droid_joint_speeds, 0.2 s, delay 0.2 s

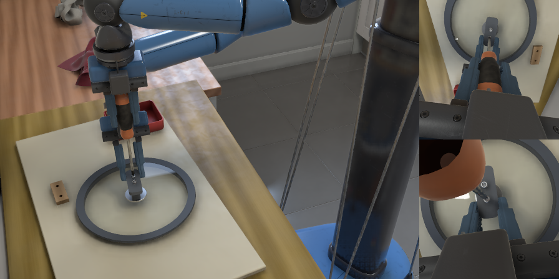R joints 17 8 79 36 -80 -82, 527 -219 65, 29 51 -81, 87 -50 0, 26. L joints -43 50 45 0 -95 101, 536 -204 220, 0 1 -100, 85 -53 -1, 29. Torso joints 843. Base. Camera 972 492 801, -54 -57 -62, -72 69 -1

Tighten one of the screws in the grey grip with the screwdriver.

[0.00, 0.01, -0.01, 0.00, 0.00, 0.00, 1.00, -0.01, -0.05, 0.05, -0.03, 0.04, -0.90, 0.79, 0.000, 0.000, 0.000, 0.00]
